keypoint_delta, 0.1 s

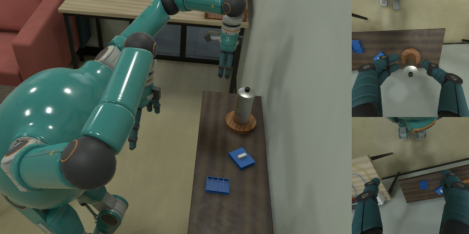R -67 653 694, 0 100 0, 31 0 95, 126, tips 0 -75 146, 12 74 147, -12 74 147. L 192 702 1039, 0 100 0, 21 0 98, 49, tips 0 34 145, 12 -32 146, -12 -33 146. Base. Camera 950, 2 67 74, 100 -3 0

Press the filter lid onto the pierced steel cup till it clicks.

done
